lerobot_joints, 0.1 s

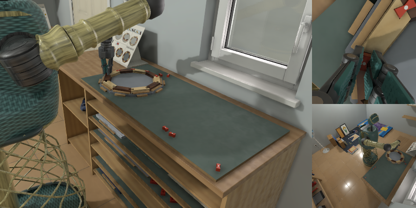R joints 109 -2 67 102 -74 -64 55, 547 269 69, 0 0 -100, 66 -75 0, 14. Torso joints 612. Base. Camera -25 -1106 625, 50 73 -46, 84 -54 5
{"j1.pos": 109.4, "j2.pos": -2.1, "j3.pos": 67.5, "j4.pos": 102.2, "j5.pos": -74.4, "j6.pos": -64.2, "j7.pos": 55.3, "grip.pos": 12, "t1.pos": 612.3, "forward.pos": 0.0, "left.pos": 0.0, "turn_left.pos": 0.0}

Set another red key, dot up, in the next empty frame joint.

{"j1.pos": 109.6, "j2.pos": -2.2, "j3.pos": 67.4, "j4.pos": 102.2, "j5.pos": -74.1, "j6.pos": -64.3, "j7.pos": 55.2, "grip.pos": 0, "t1.pos": 611.7, "forward.pos": 0.0, "left.pos": 0.0, "turn_left.pos": 0.0}
